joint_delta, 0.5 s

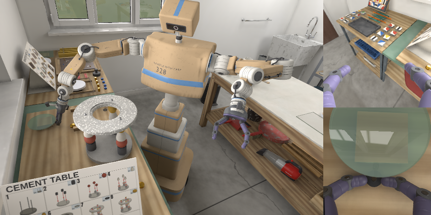R joints 86 55 -121 62 -44 -6 -123, 464 -600 794, 27 -27 -93, -71 -71 0, 21, tips 0 -24 130, 0 14 131. L joints 135 66 -124 122 -53 -25 -132, 516 380 1104, 81 0 -58, -1 -100 0, 98, tips 0 58 146, 0 -57 146. Torso joints 500. Base. Camera 1132 276 1634, -78 -24 -59, -35 93 8

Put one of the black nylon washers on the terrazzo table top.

R519528504570481462520485t500503499i500495498 L500500500500500500500501t500500500i500500500 B500500500
